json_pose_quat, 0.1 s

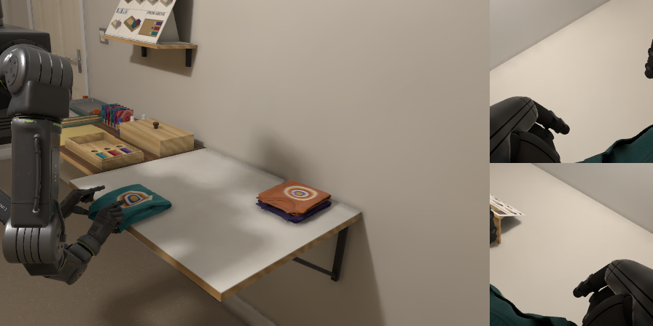R 303 -65 801, 95 25 -20, 20 2 98, 55, tips 13 -7 104, 13 86 105, 5 37 62, -8 34 55, -18 32 50. L 303 62 799, 95 -25 -20, -20 2 -98, 56, tips 13 7 104, 13 -86 105, 5 -37 62, -9 -34 56, -18 -33 50. Base. Camera -222 -1025 1385, 69 63 -35, 70 -72 7
{"right": {"position": [0.303, -0.065, 0.801], "rotation": [0.377, 0.482, 0.607, 0.506], "gripper": 0.055, "thumb": [0.013, -0.007, 0.104], "index": [0.013, 0.086, 0.105], "middle": [0.005, 0.037, 0.062], "ring": [-0.008, 0.034, 0.055], "little": [-0.018, 0.032, 0.050]}, "left": {"position": [0.303, 0.062, 0.799], "rotation": [0.375, -0.482, 0.608, -0.507], "gripper": 0.056, "thumb": [0.013, 0.007, 0.104], "index": [0.013, -0.086, 0.105], "middle": [0.005, -0.037, 0.062], "ring": [-0.009, -0.034, 0.056], "little": [-0.018, -0.033, 0.050]}, "base": [0.000, 0.000, 0.000]}

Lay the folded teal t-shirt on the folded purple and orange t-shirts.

{"right": {"position": [0.300, -0.065, 0.804], "rotation": [0.377, 0.482, 0.607, 0.507], "thumb": [0.013, -0.007, 0.105], "little": [-0.017, 0.032, 0.051]}, "left": {"position": [0.300, 0.062, 0.804], "rotation": [0.376, -0.482, 0.607, -0.508], "gripper": 0.055, "little": [-0.018, -0.033, 0.049]}}
